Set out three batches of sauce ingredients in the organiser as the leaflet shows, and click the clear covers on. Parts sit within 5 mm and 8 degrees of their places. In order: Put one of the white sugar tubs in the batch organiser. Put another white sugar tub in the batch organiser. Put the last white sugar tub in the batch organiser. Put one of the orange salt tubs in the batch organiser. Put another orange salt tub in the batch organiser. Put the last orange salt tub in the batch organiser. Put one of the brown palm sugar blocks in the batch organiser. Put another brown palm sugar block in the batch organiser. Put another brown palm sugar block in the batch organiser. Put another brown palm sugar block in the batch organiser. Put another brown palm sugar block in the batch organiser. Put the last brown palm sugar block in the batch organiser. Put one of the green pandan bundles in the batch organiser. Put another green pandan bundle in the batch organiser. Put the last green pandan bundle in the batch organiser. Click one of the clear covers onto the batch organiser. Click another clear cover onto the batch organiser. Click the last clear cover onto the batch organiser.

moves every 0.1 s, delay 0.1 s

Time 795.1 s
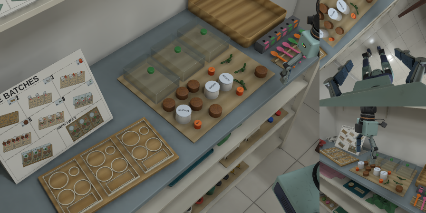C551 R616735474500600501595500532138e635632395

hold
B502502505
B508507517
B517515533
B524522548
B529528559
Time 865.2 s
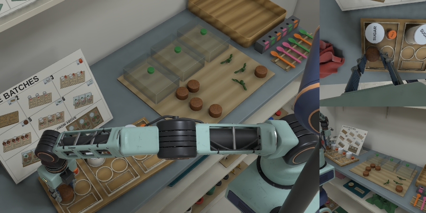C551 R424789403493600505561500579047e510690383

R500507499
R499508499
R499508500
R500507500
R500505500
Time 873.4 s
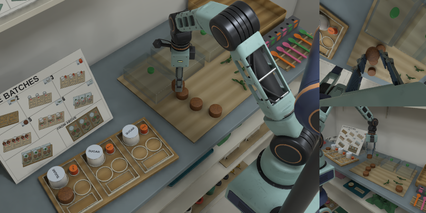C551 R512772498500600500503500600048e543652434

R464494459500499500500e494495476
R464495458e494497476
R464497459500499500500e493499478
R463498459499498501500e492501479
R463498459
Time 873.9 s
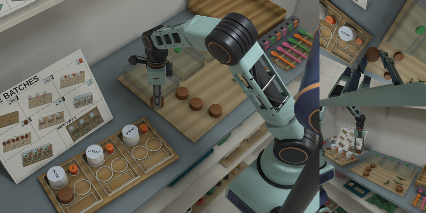C551 R494770478501600501502499600048e539650421

R463499458
R464501458500499500500
R463502458
R463503458
R464503458500499501500
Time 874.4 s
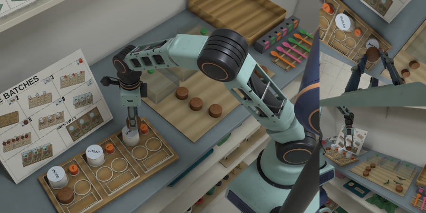C551 R474770455500600500500500600048e532654411

R465504459e485513481
R464505459499499500500e483516481
R464508459499499500500
R464510459500498501500
R465511460
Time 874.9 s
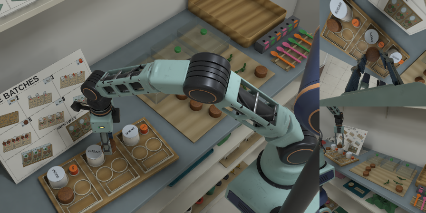C551 R452774430501600500498500600048e523663401

R465513461
R469517465
R475519471499499501500
R483520480
R490520489
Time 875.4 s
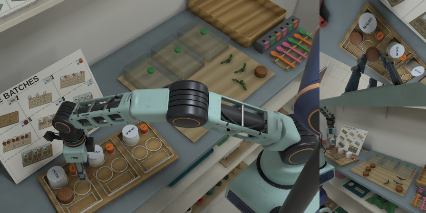C551 R438782414501600500496500600048e514677395

R495515495500500501500
R499510499
R500504500
hold
hold
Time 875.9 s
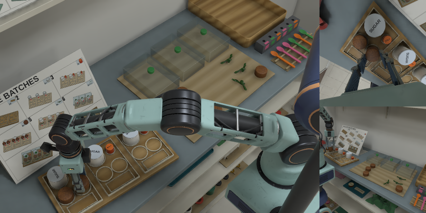C551 R436788412500600500496500600048e512679395

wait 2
R500501500e499502496
R500504500
R500507500
R500509501
R500508501
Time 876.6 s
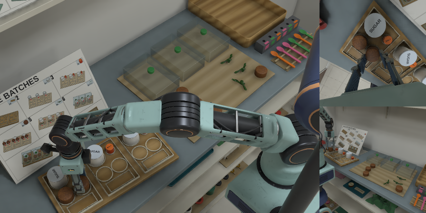C551 R436791412500600500496500600048e511681394

R500507500
R500505500
R500503500500500500512
R500501500
hold
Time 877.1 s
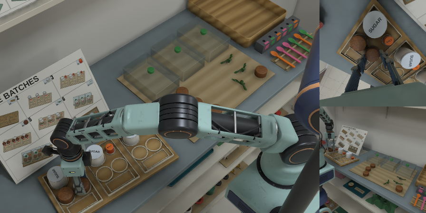C551 R436794412500600500496500600059e511682394

hold
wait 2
R500496500
R501490501
R504482504
R508476509500501500504
